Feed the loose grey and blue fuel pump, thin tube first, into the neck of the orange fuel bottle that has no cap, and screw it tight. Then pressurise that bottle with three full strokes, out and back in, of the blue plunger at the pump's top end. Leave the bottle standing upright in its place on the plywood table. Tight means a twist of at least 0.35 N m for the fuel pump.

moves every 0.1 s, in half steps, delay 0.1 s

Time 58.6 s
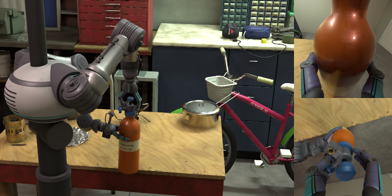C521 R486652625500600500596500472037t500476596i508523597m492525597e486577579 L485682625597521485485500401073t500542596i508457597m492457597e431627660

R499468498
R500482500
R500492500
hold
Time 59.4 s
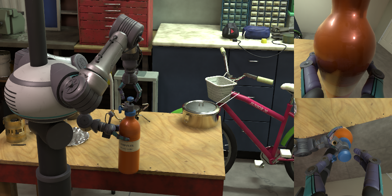C521 R486645625500600500596500472040t500474596i508525597m492525597e486573577 L485682625597521485485500401073t500542596i508457597m492457597e431627660

hold
hold
hold
hold
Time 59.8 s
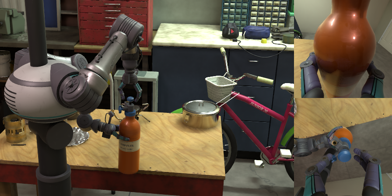C521 R486645625500600500596500472040t500474596i508525597m492525597e486574577 L485682625597521485485500401073t500542596i508457597m492457597e431627660

hold
hold
hold
hold
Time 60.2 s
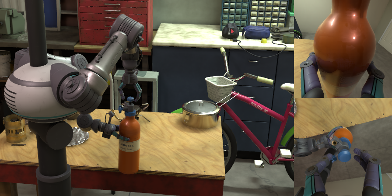C521 R486645625500600500596500472040t500474596i508525597m492525597e486574577 L485682625597521485485500401073t500542596i508457597m492457597e431627660

hold
hold
hold
hold
